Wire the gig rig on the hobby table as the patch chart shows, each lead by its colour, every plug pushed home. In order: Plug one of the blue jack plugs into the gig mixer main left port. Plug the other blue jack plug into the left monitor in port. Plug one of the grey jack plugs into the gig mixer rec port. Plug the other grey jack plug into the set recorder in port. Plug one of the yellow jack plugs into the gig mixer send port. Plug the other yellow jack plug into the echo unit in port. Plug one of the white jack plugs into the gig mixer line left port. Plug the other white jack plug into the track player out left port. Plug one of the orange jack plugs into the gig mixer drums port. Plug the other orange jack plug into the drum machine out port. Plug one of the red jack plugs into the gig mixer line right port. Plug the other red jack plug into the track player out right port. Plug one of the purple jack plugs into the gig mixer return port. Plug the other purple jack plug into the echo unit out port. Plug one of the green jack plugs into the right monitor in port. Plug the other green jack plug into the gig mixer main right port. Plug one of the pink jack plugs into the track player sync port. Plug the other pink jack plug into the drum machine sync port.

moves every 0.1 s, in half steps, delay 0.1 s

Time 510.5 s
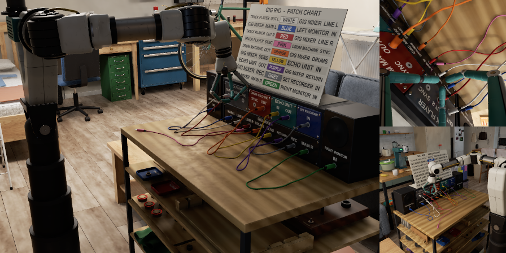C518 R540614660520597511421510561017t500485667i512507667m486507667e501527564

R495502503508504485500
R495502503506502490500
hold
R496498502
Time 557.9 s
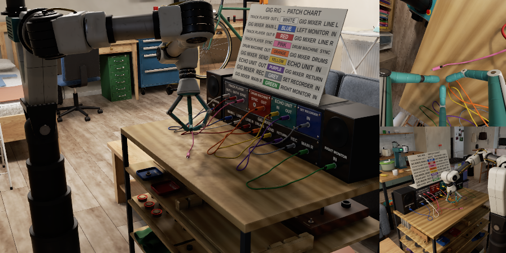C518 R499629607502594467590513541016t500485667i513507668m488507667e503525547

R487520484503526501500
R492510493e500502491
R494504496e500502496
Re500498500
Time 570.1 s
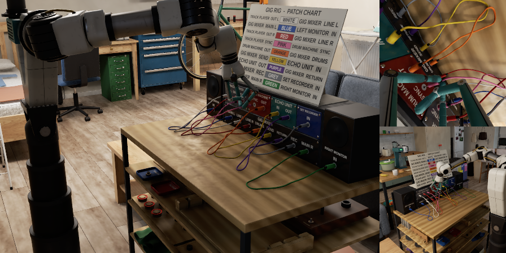C518 R548615643524596514416514553028t500490673i462478622m494504673e502519549

R505498506
R505496506499498498500
R505496506
R505498504
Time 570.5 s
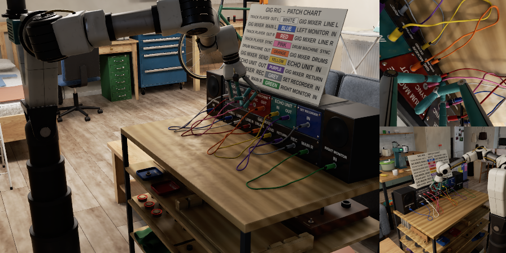C518 R550615644525596514416514552028t500490673i462478622m494504673e502518551

R504498503500500500500
R504498503
hold
hold
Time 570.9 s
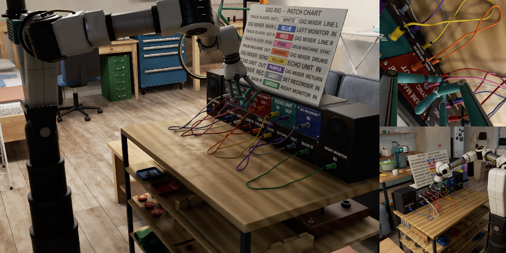C518 R550615644524596514416514552028t500490673i462478622m494505673e502519551

hold
R500496500504502491500
R500498500511504483500
R502498499518506473500
R500498500521506467500
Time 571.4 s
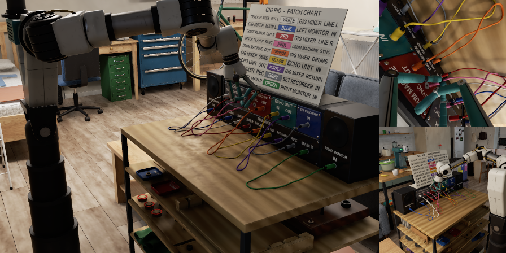C518 R551615644530594516417517554027t500491673i462478622m495505673e502519547

R498498501524508463500
R496500502526506462500t500501500
R496500502526506462500
R496500502526504462500e501552457
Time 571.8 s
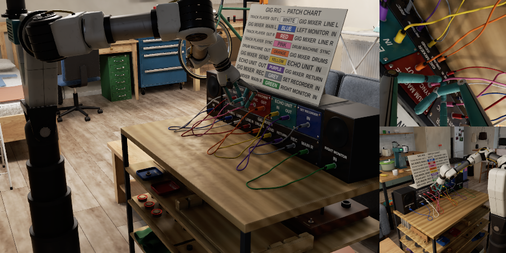C518 R552615644551582527425527560028t500490673i462478622m495505672e503524539

R497498504525502460500t500502500m499496500
R499498503524500459500
R499500503524500459500
R499500503524500459500
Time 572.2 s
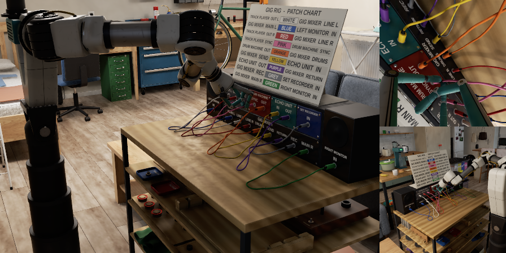C518 R553614645567565536432534565028t500490674i462478622m495506673e503533534

R499500503521500462500
R499498503519500468500
R501498502513500478500
R501496502
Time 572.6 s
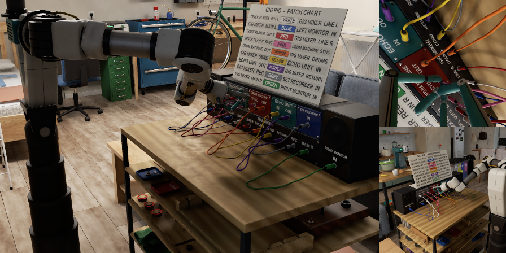C518 R554613645577548542439539569028t500490674i462478622m495506672e502543532

hold
hold
hold
hold
